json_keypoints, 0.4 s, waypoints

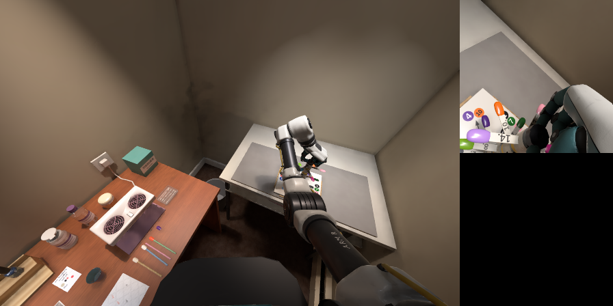R 533 -388 969, 0 0 -100, -34 -94 0, 11, tips 17 29 107, 18 64 108, 7 45 63, -10 43 56, -22 41 51. Base. Camera 78 -5 1516, 70 -1 -72, -2 -100 0
{"arm": {"points": [533.2, -388.0, 1089.5, 537.8, -373.3, 969.5, 527.4, -402.5, 969.5], "thumb": [17.3, 28.5, 106.5], "index": [17.8, 64.4, 108.2], "middle": [6.7, 44.8, 63.1], "ring": [-10.0, 42.7, 56.0], "little": [-21.7, 41.5, 51.4]}, "base": [0.0, 0.0, 0.000]}

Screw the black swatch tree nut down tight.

{"arm": {"points": [533.3, -388.8, 1089.1, 538.4, -372.4, 969.1, 527.0, -404.6, 969.1], "thumb": [17.2, 25.4, 107.2], "index": [17.5, 67.2, 108.0], "ring": [-10.1, 42.9, 55.8], "little": [-20.9, 40.6, 52.0]}}
